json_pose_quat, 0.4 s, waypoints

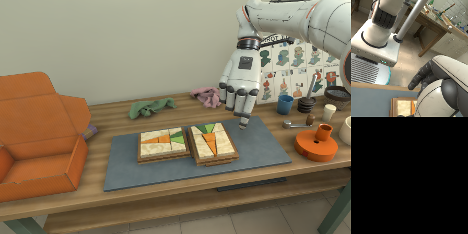R 484 143 165, 0 0 -100, -95 32 0, 43, tips 21 22 177, 21 111 178, 9 62 105, -14 57 94, -30 55 85. Base. Camera -57 293 571, 80 10 -59, 6 -99 -8
{"arm": {"position": [0.484, 0.143, 0.165], "rotation": [0.002, -0.585, 0.811, -0.001], "gripper": 0.043, "thumb": [0.021, 0.022, 0.177], "index": [0.021, 0.111, 0.178], "middle": [0.009, 0.062, 0.105], "ring": [-0.014, 0.057, 0.094], "little": [-0.030, 0.055, 0.085]}, "base": [0.000, 0.000, 0.000]}

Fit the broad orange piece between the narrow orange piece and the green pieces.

{"done": true}
